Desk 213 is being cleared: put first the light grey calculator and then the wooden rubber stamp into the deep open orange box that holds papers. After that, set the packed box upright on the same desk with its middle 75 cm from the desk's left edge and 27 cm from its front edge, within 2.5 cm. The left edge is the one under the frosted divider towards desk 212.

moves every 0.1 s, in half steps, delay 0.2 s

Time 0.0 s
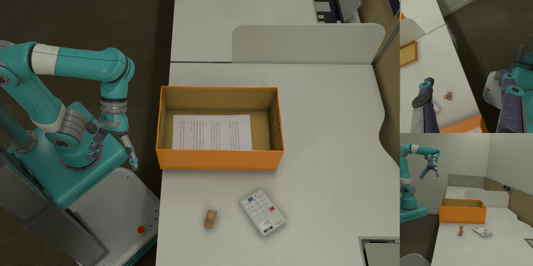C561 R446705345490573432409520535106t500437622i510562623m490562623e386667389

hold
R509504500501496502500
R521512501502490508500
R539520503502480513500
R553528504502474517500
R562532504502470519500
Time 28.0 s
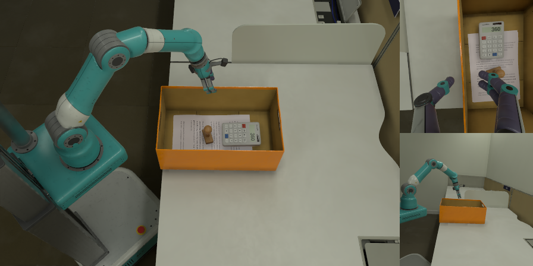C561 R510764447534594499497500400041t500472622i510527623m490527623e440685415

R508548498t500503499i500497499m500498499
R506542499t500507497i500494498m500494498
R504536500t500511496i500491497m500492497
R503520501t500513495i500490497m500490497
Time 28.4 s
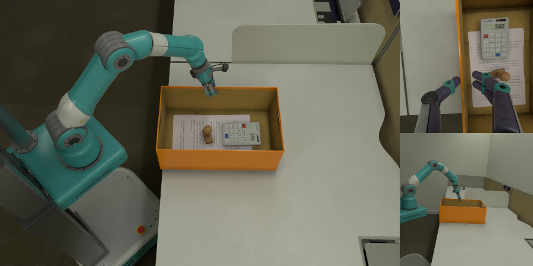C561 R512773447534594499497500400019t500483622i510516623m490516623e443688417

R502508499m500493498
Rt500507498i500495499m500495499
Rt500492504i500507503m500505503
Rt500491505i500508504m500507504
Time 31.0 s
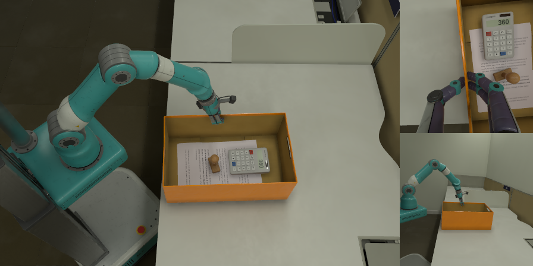C561 R517777416534594499497500400000t500494620i510506621m490506622e447685402

R515500406
R515500406
R513498407
R513498407500502500500
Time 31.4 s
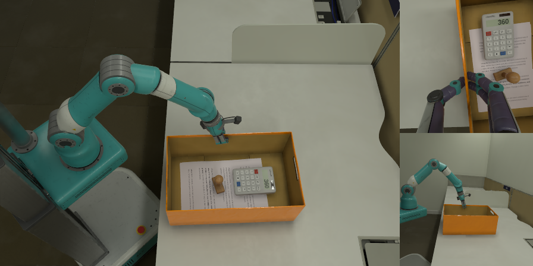C561 R520777397534594499497500400000t500494620i510505621m490506622e448685393

R515498406
R515500406
R514500409
R511498417
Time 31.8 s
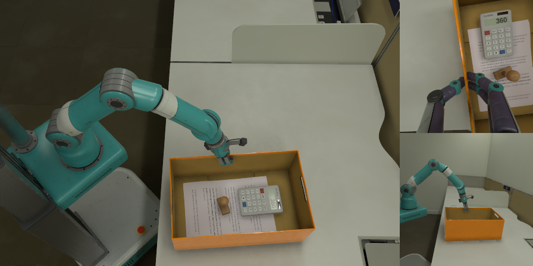C561 R523777377534594499497500400000t500494620i510505621m490507622e450687383

R509498427
R509498445
R506498462
R504498480
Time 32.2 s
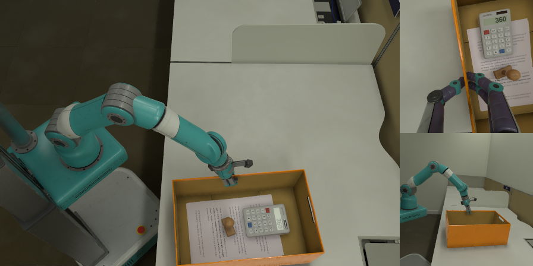C561 R526777360534594499497500400000t500494620i510505621m490507622e452690375

hold
hold
hold
hold
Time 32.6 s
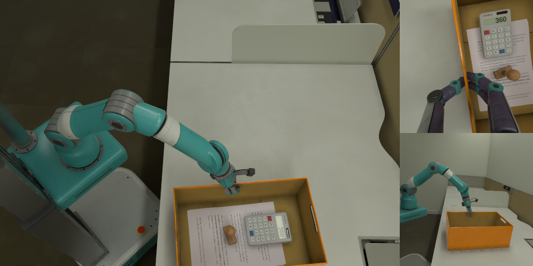C561 R526777355534594499497500400000t500494620i510505621m490507622e452692372

hold
hold
Rt500521486m500481489
hold
hold
R491498504
R482498509
R484498508
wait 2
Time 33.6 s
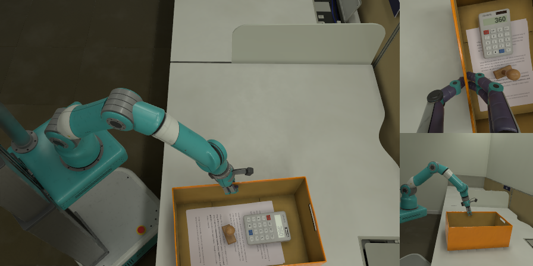C561 R525777356534594499497500400000t500494620i510505621m490507622e451690372

hold
R500498500t500516490i500488493m500485492
R500496500t500506497i500496498m500495498
R500494500t500499500i500501500m500501500
R500490500t500498500i500502500m500502500
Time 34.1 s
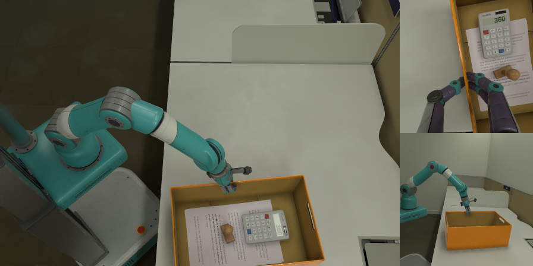C561 R524777356534594499497500400000t500494620i510505621m490507622e451690373

R494470501t500497500i500503500m500503500
R487448502t500497500i500504500m500504500
R481422502t500486501i500514501m500512501
R476404505t500478501i500522501m500520500
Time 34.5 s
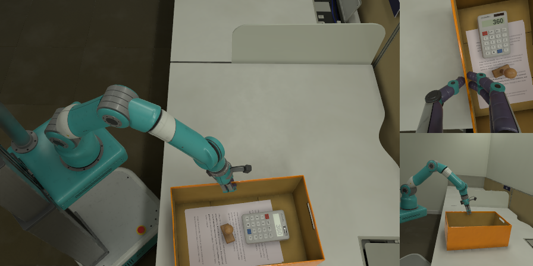C561 R523773356534594499497500400004t500491620i510508622m490510622e450688373

R472396507t500478501i500523501m500521500
R473402509
R479420508t500492500m500509500
R486444507i500504500
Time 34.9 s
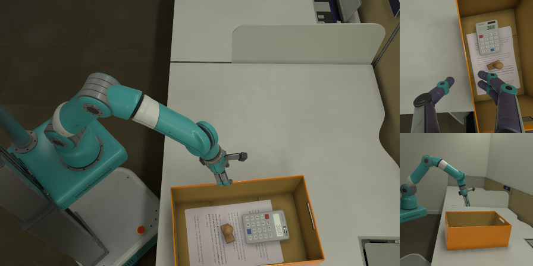C561 R518753357535594499496500400045t500470622i510529623m490529623e440680376

R493472503
hold
hold
hold
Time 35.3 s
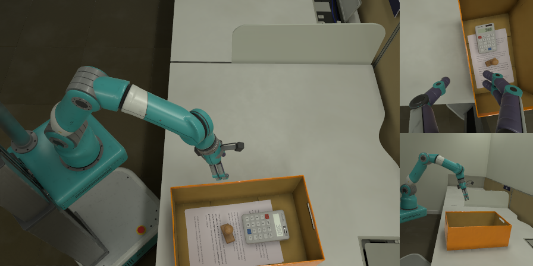C561 R516743358534594499496500400055t500465622i510534623m490534623e435676377

hold
hold
hold
R500502500
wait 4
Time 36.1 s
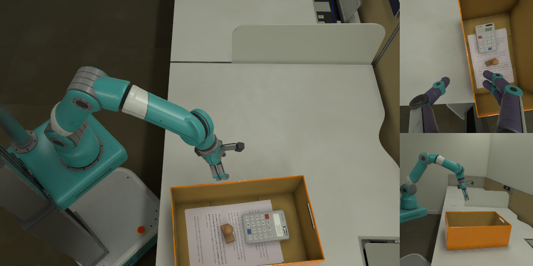C561 R516744358534594499496500400056t500465622i510534623m490535623e435676377

hold
hold
hold
hold
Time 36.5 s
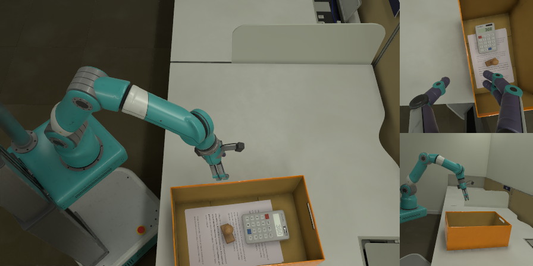C561 R516744358534594499496500400056t500465622i510534623m490535623e435676377

hold
hold
hold
hold
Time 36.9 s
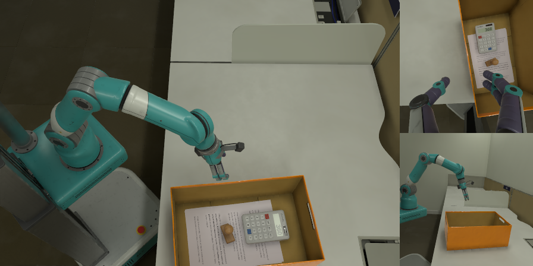C561 R516744358534594499496500400056t500465622i510534623m490535623e435676377

done
